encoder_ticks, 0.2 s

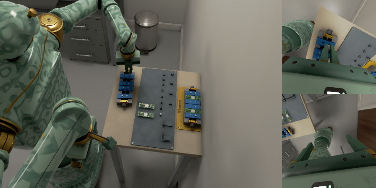R joints 136 54 -96 125 -99 120 -148, 348 -212 1155, 0 0 -100, 0 -100 0, 110. L joints 83 69 -84 129 113 -105 -166, 379 288 925, 0 0 -100, 98 19 0, 7. Torso joints 308. Base. Camera 525 -419 1804, -6 55 -83, 99 13 1
3591,2658,960,3474,926,3413,362,110,2993,2827,1091,3511,3338,850,161,7,308,0,0,2048

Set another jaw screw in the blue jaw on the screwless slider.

3591,2658,960,3473,925,3413,362,110,2985,2826,1091,3509,3328,856,153,0,308,0,0,2048
